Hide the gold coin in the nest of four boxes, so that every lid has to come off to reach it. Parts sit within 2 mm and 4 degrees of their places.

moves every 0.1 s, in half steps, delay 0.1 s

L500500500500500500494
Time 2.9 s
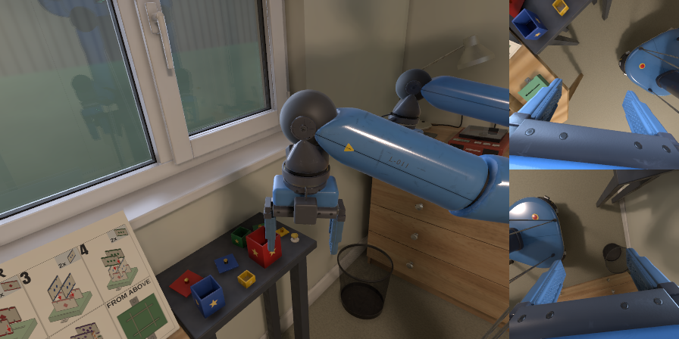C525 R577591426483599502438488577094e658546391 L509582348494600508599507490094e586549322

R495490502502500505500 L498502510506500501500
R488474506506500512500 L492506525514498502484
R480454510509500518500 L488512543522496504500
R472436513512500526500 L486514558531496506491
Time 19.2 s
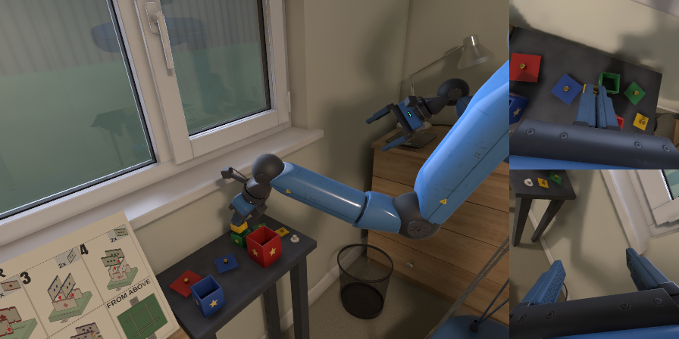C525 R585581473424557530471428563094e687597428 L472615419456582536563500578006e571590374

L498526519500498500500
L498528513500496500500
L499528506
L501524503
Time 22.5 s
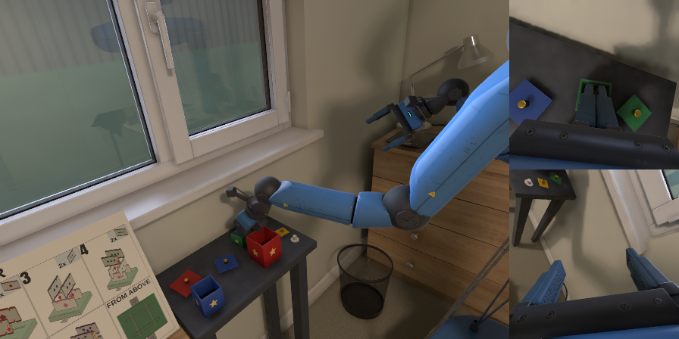C525 R585581473424557530471428563094e687597428 L470637433455582535561500580006e569588380

L502498501500500500495
hold
hold
hold
hold
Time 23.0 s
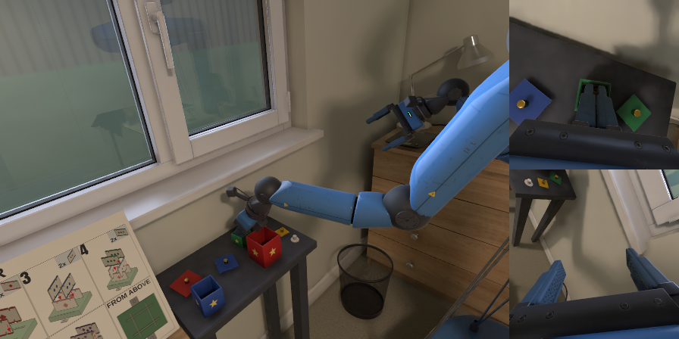C525 R585581473424557530471428563094e687597428 L470637433455582535561500580006e569588380

hold
hold
hold
L500488500
L500474500
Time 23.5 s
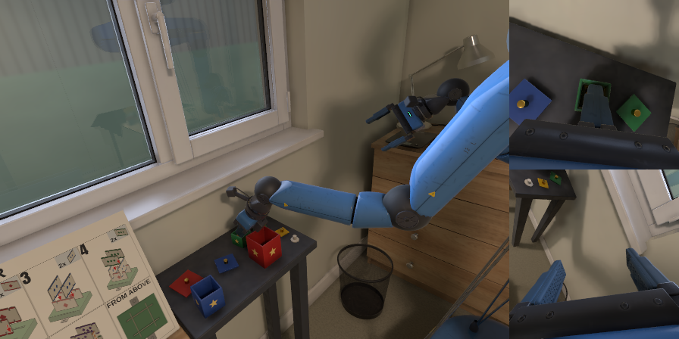C525 R585581473424557530471428563094e687597428 L470637433455582535561500580000e569588380

L500464500
L503460499500502500500
L517464506500510500500
L538474514500520500532
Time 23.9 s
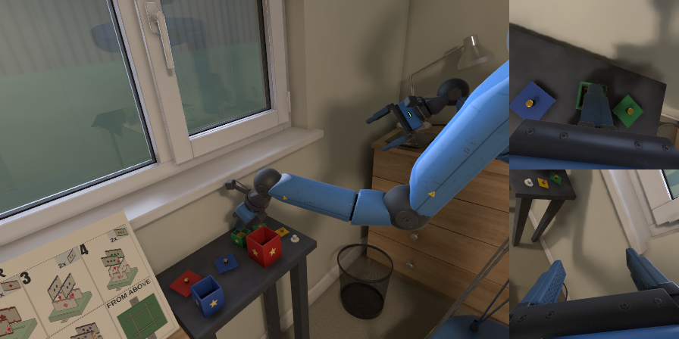C525 R585581473424557530471428563094e687597428 L470630433455582535561500579000e569588380

L561486520500522500500
L579494524500522500500
L588504529502524501500
L583512526502524501500
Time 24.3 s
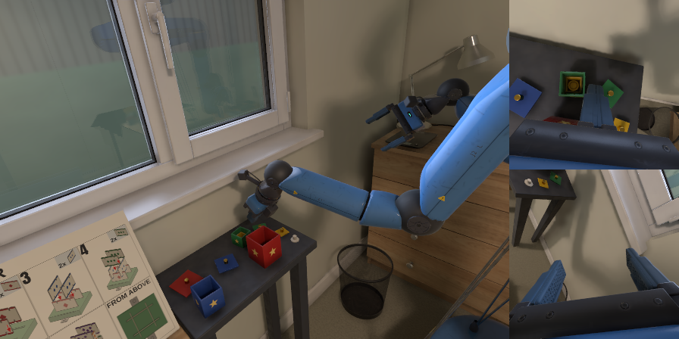C525 R585581473424557530471428563094e687597428 L483626438461582541573500569006e576591378

L567516523500522500500
L546516515500518500500
L525510508
L508504502
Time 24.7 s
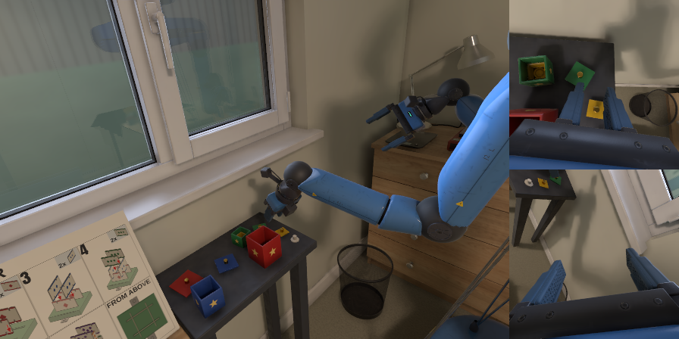C525 R585581473424557530471428563094e687597428 L498629443467582548583500556032e585594375

hold
hold
L506510496
L512522493
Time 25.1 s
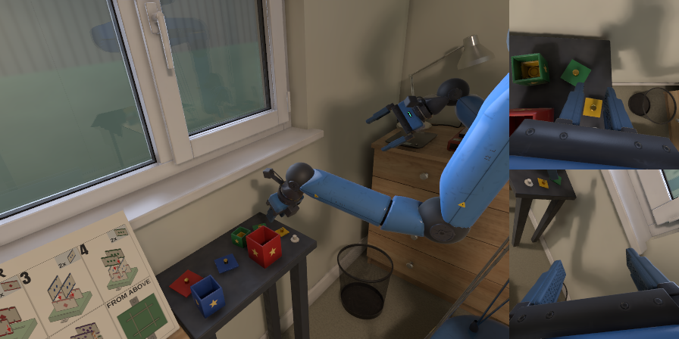C525 R585581473424557530471428563094e687597428 L499630443468582548583500555032e586594375

L515528492
L513530491
L509532495
L503530499
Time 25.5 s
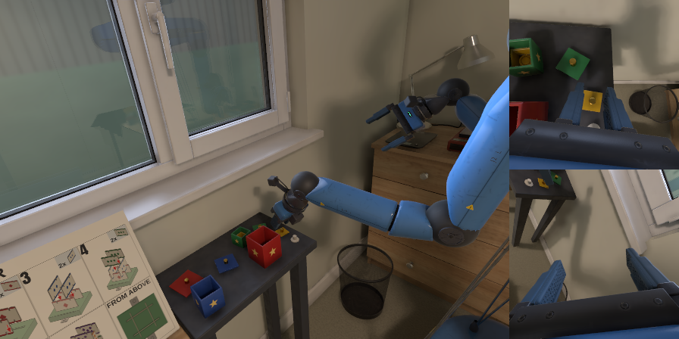C525 R585581473424557530471428563094e687597428 L502637441468582548583500555032e589595373

L500520500
L500506500
hold
L501500498498500499476
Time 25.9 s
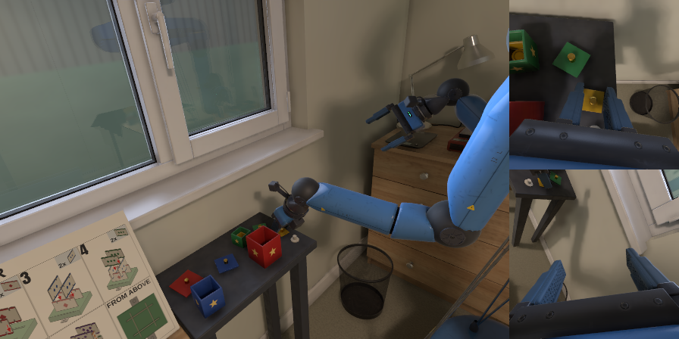C525 R585581473424557530471428563094e687597428 L502640441468582548583500555032e590595373

hold
L500498500
hold
hold
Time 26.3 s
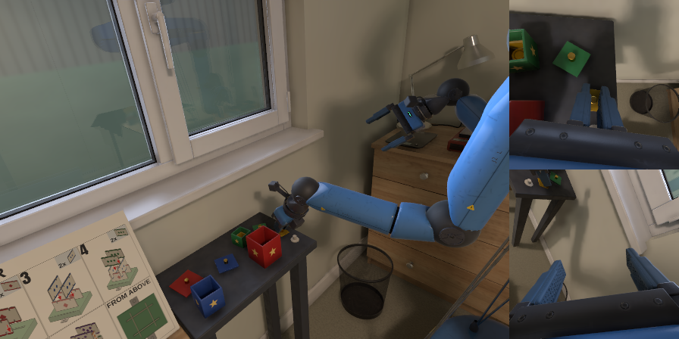C525 R585581473424557530471428563094e687597428 L502640441468582547583500555011e590595373

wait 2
L500500500502500501497
L500500500502500501497
L500500500500500500497
hold
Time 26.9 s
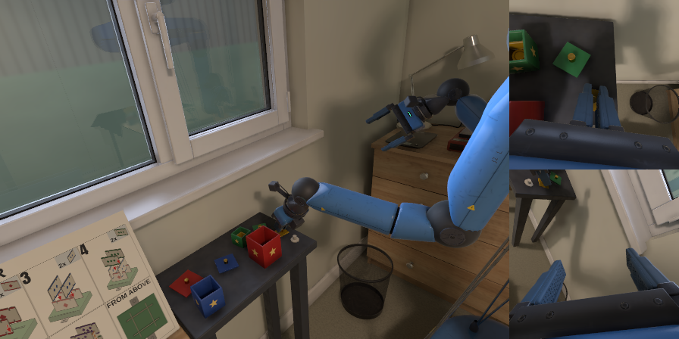C525 R585581473424557530471428563094e687597428 L502640441468582548583500555011e590595373

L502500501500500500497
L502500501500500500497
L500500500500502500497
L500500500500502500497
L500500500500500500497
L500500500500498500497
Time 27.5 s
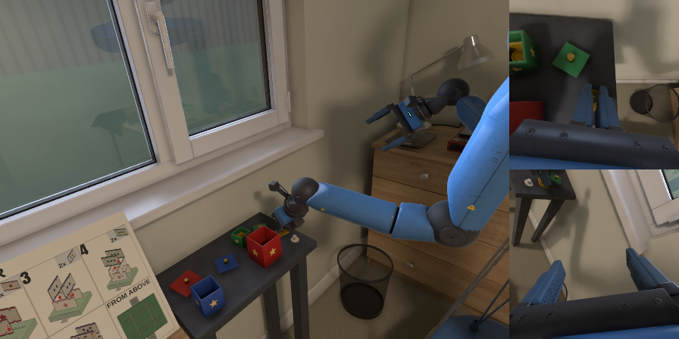C525 R585581473424557530471428563094e687597428 L502640441468582548584500555011e590595373

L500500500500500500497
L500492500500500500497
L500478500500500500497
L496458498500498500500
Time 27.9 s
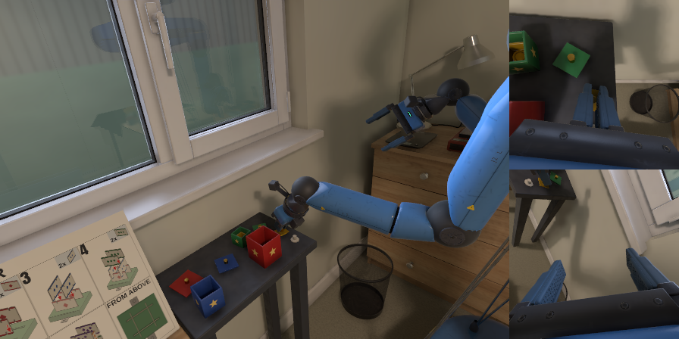C525 R585581473424557530471428563094e687597428 L502639441468582548583500555011e590595373

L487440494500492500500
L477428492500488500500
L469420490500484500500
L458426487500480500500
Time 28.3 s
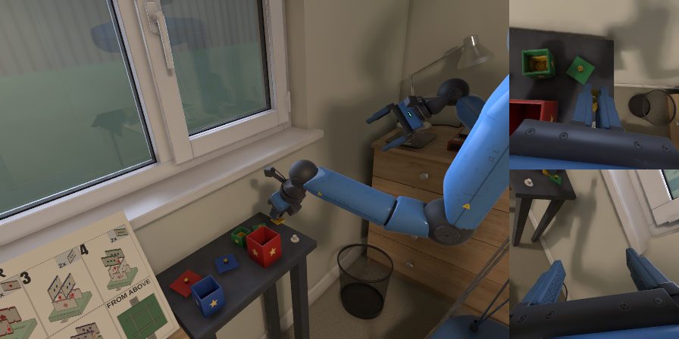C525 R585581473424557530471428563094e687597428 L498625440465582546580500561012e588595374

L444444482500476500500
L437480479500474500497
L435524478500476500500
L445548481500482500500
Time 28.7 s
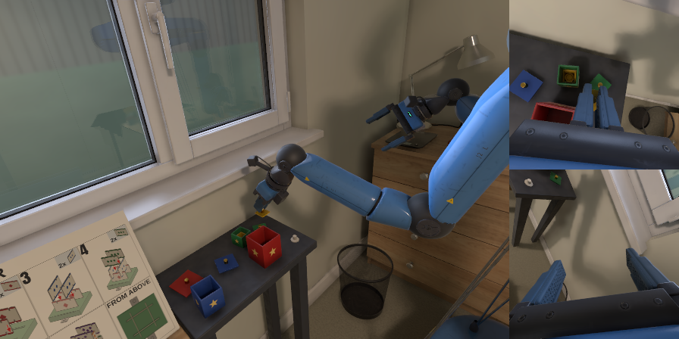C525 R585581473424557530471428563094e687597428 L486617435457582539567500574010e580592377

L464546487500488500500
L482530491500492500500
L493512497
hold
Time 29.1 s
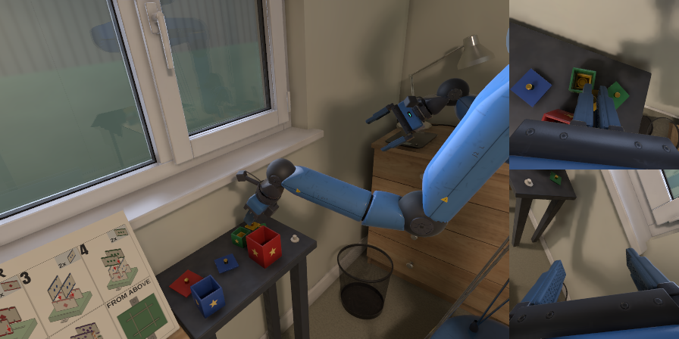C525 R585581473424557530471428563094e687597428 L479625433455582535561499580010e576591378

L502500501499500502500
hold
hold
hold
L479498501506500501500
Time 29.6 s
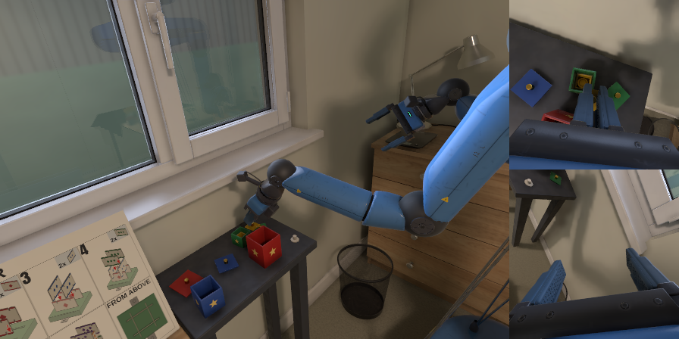C525 R585581473424557530471428563094e687597428 L479625433454582535561500580010e577591378

L459500503515500501500
L454508503519500502500
L462518502516500503500
L477522502510500502500
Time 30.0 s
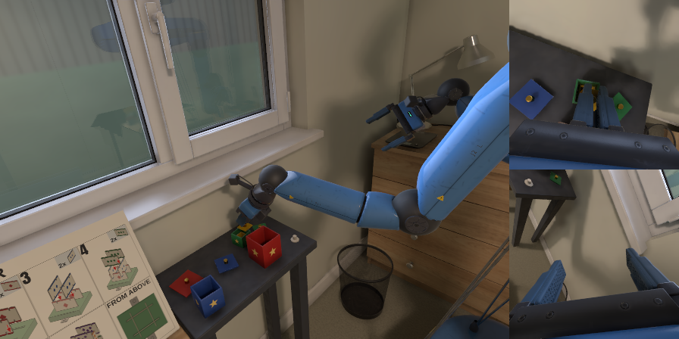C525 R585581473424557530471428563094e687597428 L472626433453578542561493579010e572590378

L494526499
L502526501
L502522501
L501514498
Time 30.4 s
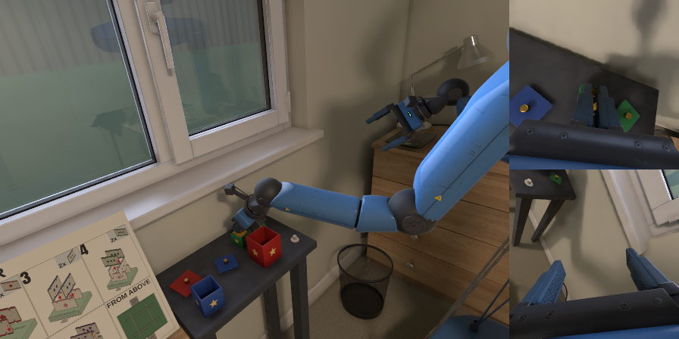C525 R585581473424557530471428563094e687597428 L469632434452575545561491579010e571589378

L502508496
L502510496490500498500
L500512500482500496500
L500512504482500496500
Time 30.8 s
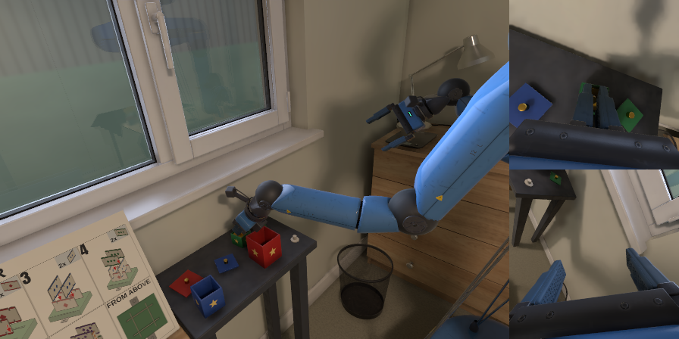C525 R585581473424557530471428563094e687597428 L469633433453577543561493579011e571589378

L500514504486500498500
L500514504490500498500
L501510503
hold
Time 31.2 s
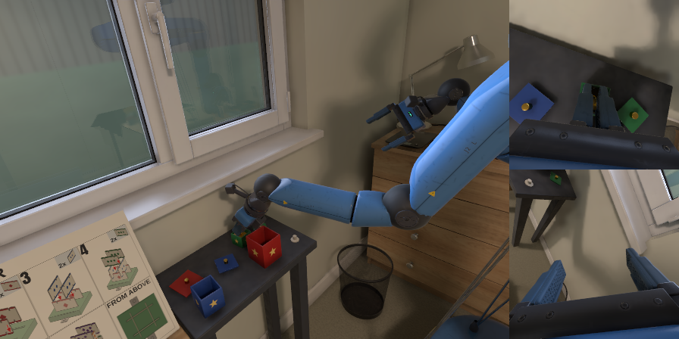C525 R585581472424557530471428563094e687597428 L469635434454581535560500580011e569588380

hold
L502494501
L501480503
L497468501
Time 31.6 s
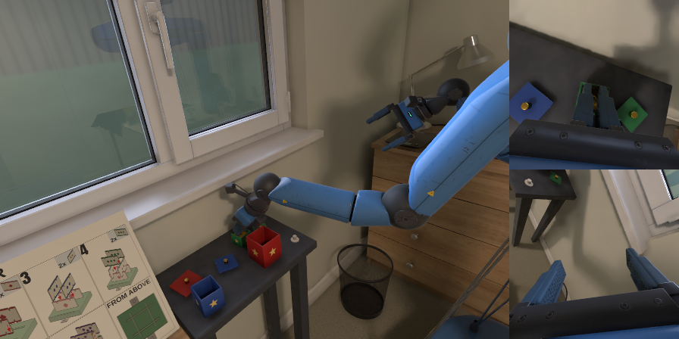C525 R585581473424557530471428563094e687597428 L469634434454582535560500580011e569588381

L503462499
L522466495
L540472495
L545484495
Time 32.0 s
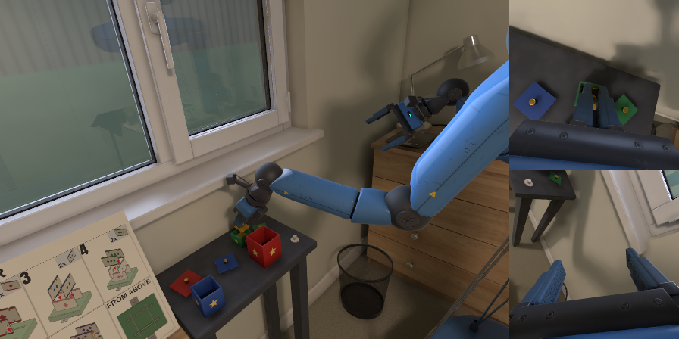C525 R585581473424557530471428563094e687597428 L472627434454582535560500580011e570588380

L537494496
L521500497
hold
R500500500
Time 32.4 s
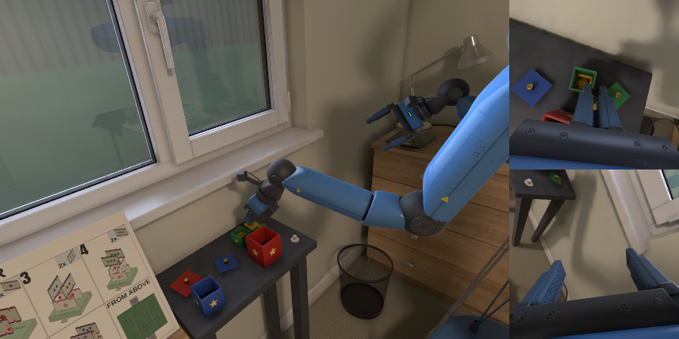C525 R585581473424557530471428563094e687597428 L479625433454582535560500580011e576591378

hold
L504500500500502500500
L529502509495508496500
L555508519491512491500
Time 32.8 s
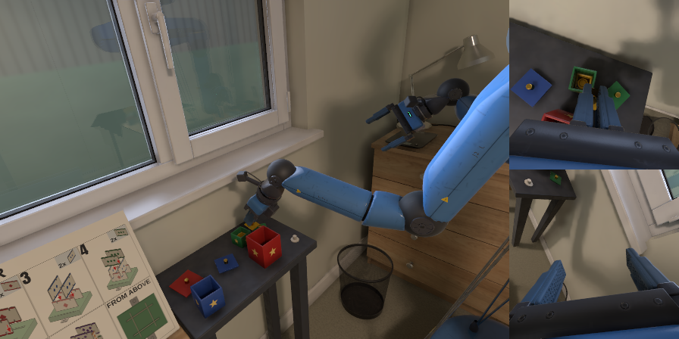C525 R585581473424557530471428563094e687597428 L480625433455582535562500579011e576591378

L576526527488516488500
L584544529487520485500
L565554522489520486500
L538558514490518489500
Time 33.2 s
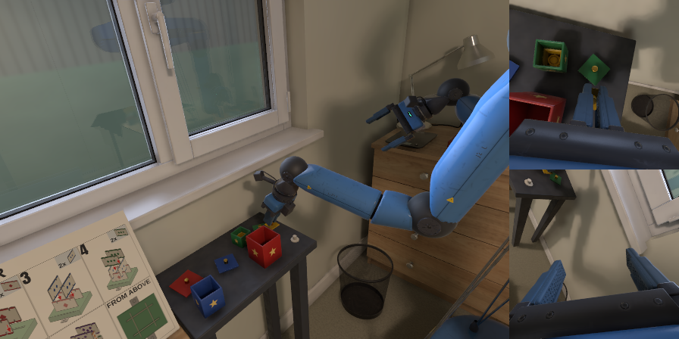C525 R585581473424557530471428563094e687597428 L496633439468589532571501570011e581593378

L514542507494510493500
L504522502499504497519
L503510499
hold
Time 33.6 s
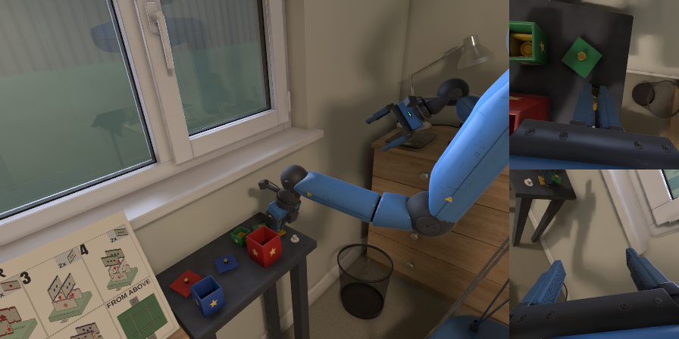C525 R585581473424557530471428563094e687597428 L499641440474591531576500565011e582593379

hold
hold
hold
hold
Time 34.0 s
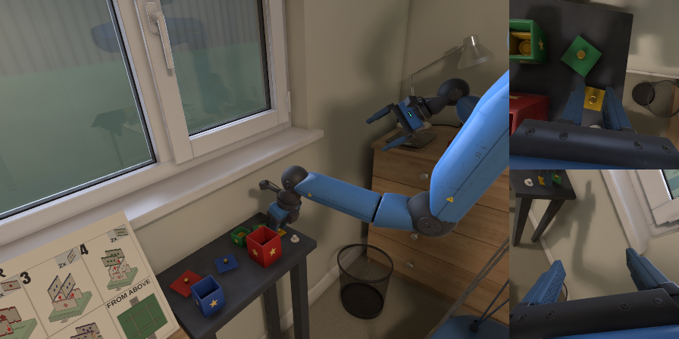C525 R585581473424557530471428563094e687597428 L499641440474591531576500565030e582593379

hold
L500498500501500503500
L500498500506502505500
L499498502515504511500
L500496500519506516500
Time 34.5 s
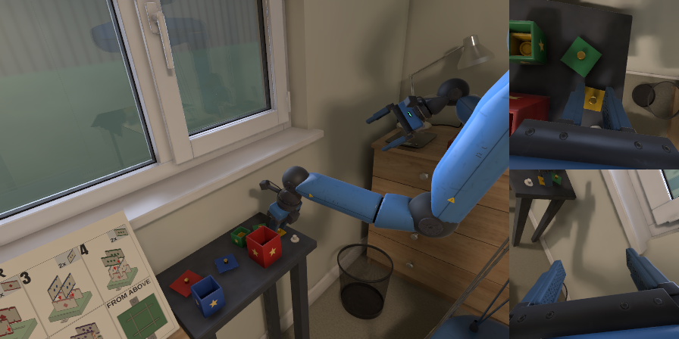C525 R585581473424557530471428563094e687597428 L499641440472590533576500565030e583593378

L501496498519508516500
L500496500518506513500
L502498501513504510500
L500498500508504506500
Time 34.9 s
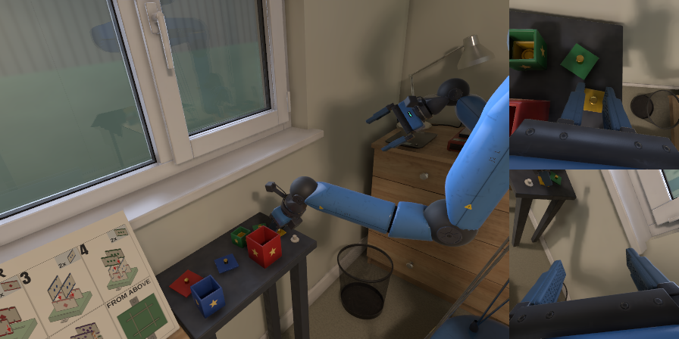C525 R585581473424557530471428563094e687597428 L499640440465581547579500561030e589595373

hold
hold
hold
L500500500500500500478
hold
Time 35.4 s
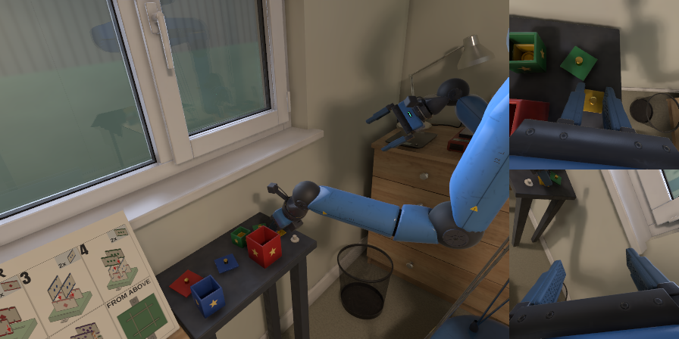C525 R585581473424557530471428563094e687597428 L499640440463578550581500559030e591596372

hold
hold
hold
hold
hold
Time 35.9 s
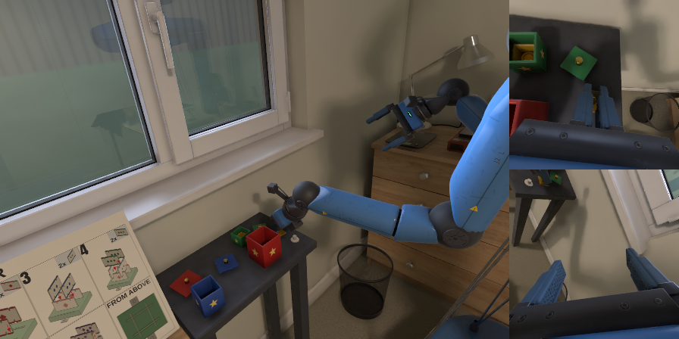C525 R585581473424557530471428563094e687597428 L499640440463578550581500559011e591596372

hold
L502498501500500500497
L502498501500500500497
L500500500500500500497
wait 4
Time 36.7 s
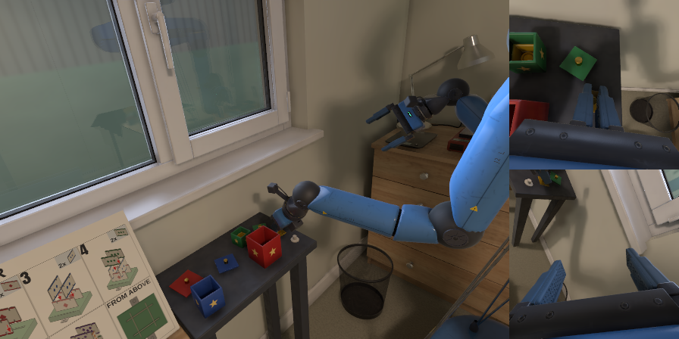C525 R585581473424557530471428563094e687597428 L499640440463578550581500559011e591596372

L501484498
L498468499500498500500
L483454499500488500500
L462446495500480500500
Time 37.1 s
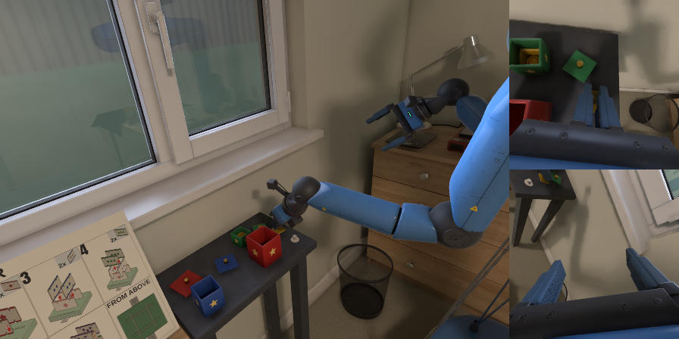C525 R585581473424557530471428563094e687597428 L498635440462578549579500561011e591596372

L437450492500476500500
L418464490500476500500
L425480491500478500500
L444490493499482502500
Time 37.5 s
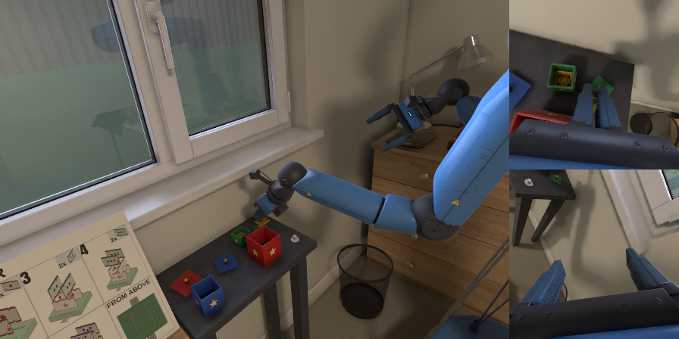C525 R585581473424557530471428563094e687597428 L484626438454578542567499574011e582593376

L469496494
hold
L503498499500500500500
hold
